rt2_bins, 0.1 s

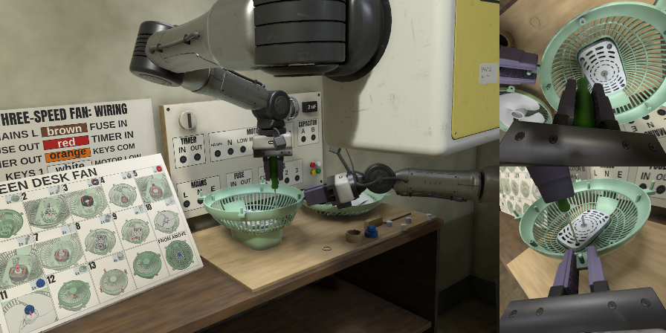R 405 -156 133, 74 62 -26, 65 -76 0, 16. L 459 -85 196, 0 0 -100, 68 74 0, 21. Base. Camera -314 591 431, 77 -60 -20, -62 -78 -6

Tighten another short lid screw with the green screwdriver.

0 128 128 128 128 128 128 231 128 128 128 128 128 173 220 128 128 128
